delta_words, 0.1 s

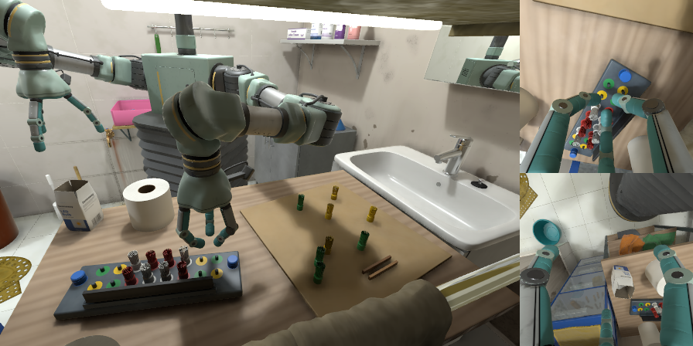R -491 211 567, 0 100 0, 92 0 -38, 142, tips 0 -82 147, 71 41 147, -71 41 147. L -88 331 341, 0 100 0, 92 0 -38, 20, tips 0 18 146, 15 -9 146, -16 -9 146. Base. Camera 413, 1 48 88, 100 -3 0

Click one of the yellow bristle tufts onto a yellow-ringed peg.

R right 0 L right 59 up 1 away 8 cw 4 open 5t500501500i502499500m498499500 B500500500
